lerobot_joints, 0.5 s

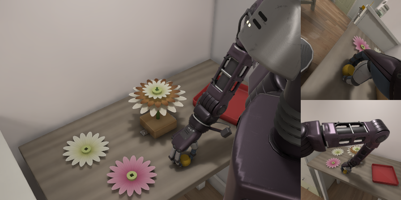R joints -67 100 0 109 48 10 8, 281 -332 12, 0 0 -100, 68 74 0, 28, tips 13 18 104, 20 58 105, 5 59 105, -9 36 47, -18 35 43. Torso joints 723. Base. Camera 101 328 819, 30 -71 -64, -93 -36 -4
{"j1.pos": -66.6, "j2.pos": 99.9, "j3.pos": 0.4, "j4.pos": 108.8, "j5.pos": 48.4, "j6.pos": 9.7, "j7.pos": 8.4, "grip.pos": 34, "thumb_x.pos": 12.9, "thumb_y.pos": 17.8, "thumb_z.pos": 104.3, "index_x.pos": 20.4, "index_y.pos": 57.8, "index_z.pos": 104.9, "middle_x.pos": 4.6, "middle_y.pos": 58.6, "middle_z.pos": 105.1, "ring_x.pos": -8.9, "ring_y.pos": 36.2, "ring_z.pos": 46.8, "little_x.pos": -18.3, "little_y.pos": 34.9, "little_z.pos": 42.7, "t1.pos": 723.3, "forward.pos": 0.0, "left.pos": 0.0, "turn_left.pos": 0.0}

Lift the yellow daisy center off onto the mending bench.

{"j1.pos": -66.6, "j2.pos": 99.9, "j3.pos": 0.4, "j4.pos": 108.8, "j5.pos": 48.3, "j6.pos": 9.7, "j7.pos": 8.5, "grip.pos": 44, "thumb_x.pos": 13.1, "thumb_y.pos": 12.6, "thumb_z.pos": 104.5, "index_x.pos": 20.3, "index_y.pos": 62.3, "index_z.pos": 105.3, "middle_x.pos": 4.6, "middle_y.pos": 62.7, "middle_z.pos": 105.4, "ring_x.pos": -9.1, "ring_y.pos": 36.4, "ring_z.pos": 46.4, "little_x.pos": -17.7, "little_y.pos": 34.1, "little_z.pos": 43.5, "t1.pos": 723.2, "forward.pos": 0.1, "left.pos": -0.2, "turn_left.pos": 0.0}
